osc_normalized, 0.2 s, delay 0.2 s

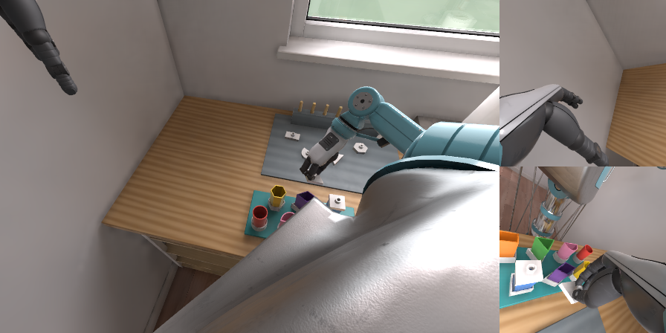R 234 -422 137, 0 -1 -100, 19 98 -1, 6, tips 15 37 124, 21 59 125, 4 58 124. L 472 -27 499, 0 0 -100, -100 0 0, 96, tips 15 12 123, 21 -106 124, 4 -106 125. Base. Head -40 54. Camera 81 -47 659, 45 -38 -81, -64 -77 0

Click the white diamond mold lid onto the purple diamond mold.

[-0.062, 0.108, 0.024, 0.000, 0.004, 0.335, 1.00, -0.001, -0.014, 0.006, 0.000, 0.000, 0.000, 0.001, 0.008, -0.002, 0.000, 0.000, 0.000, 0.000, 0.000, 0.000, -1.00, 0.000, 0.000, 0.000, 0.000, 0.000, 0.000, 0.000, 0.000, 0.000, 0.000, 0.000, 0.000, 0.000, 0.000]
